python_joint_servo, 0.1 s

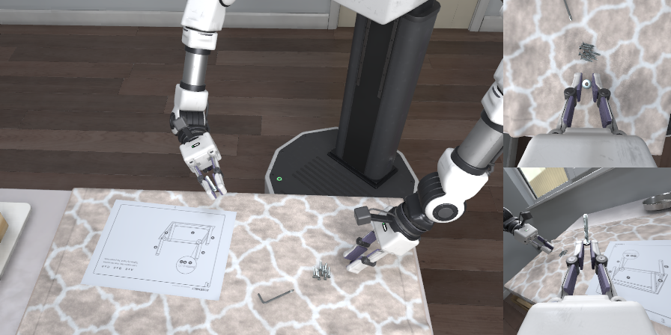R joints 85 -20 58 128 -72 37, 663 145 856, 37 93 0, 89 -36 -30, 10. L joints 113 43 100 89 -18 14, 544 419 783, 45 -34 -83, -60 -80 0, 16. Torso joints 669. Camera 1017 666 1598, -44 -51 -74, -74 67 -2
right.servo_j([1.491, -0.341, 1.020, 2.231, -1.252, 0.652])
right.gripper.move(0.010)
left.servo_j([1.980, 0.755, 1.742, 1.545, -0.306, 0.236])
left.gripper.move(0.016)
torso.move(0.669)

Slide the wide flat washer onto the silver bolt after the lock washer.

right.gripper.move(0.000)
left.servo_j([2.075, 0.690, 1.814, 1.624, -0.210, 0.268])
left.gripper.move(0.011)
